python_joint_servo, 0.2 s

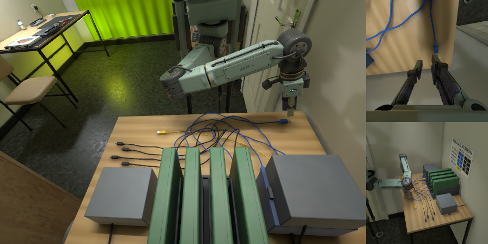R joints 35 92 -69 120 98 -92 13, 612 222 108, 8 25 -96, -96 29 -1, 21. Torso joints 588. Camera 1054 -142 592, -67 -5 -74, 5 99 -11
arm.servo_j([0.610, 1.601, -1.201, 2.091, 1.718, -1.613, 0.231])
arm.gripper.move(0.021)
torso.move(0.588)

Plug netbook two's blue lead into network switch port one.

arm.servo_j([0.594, 1.581, -1.185, 2.106, 1.756, -1.633, 0.119])
